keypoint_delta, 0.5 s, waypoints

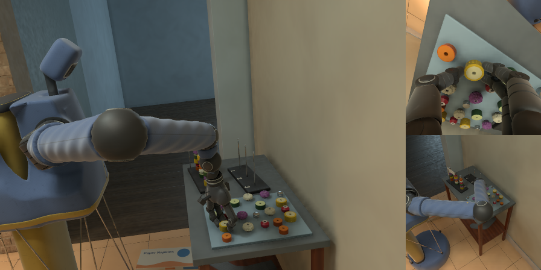R 16 698 1078, 12 99 7, -56 1 83, 34, tips 0 -29 176, 15 27 178, -15 27 178. Base. Camera 736, -3 31 95, 100 9 0

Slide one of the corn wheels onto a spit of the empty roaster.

R506447533491500512509500488t500508498i500494499m500494498 B500500500
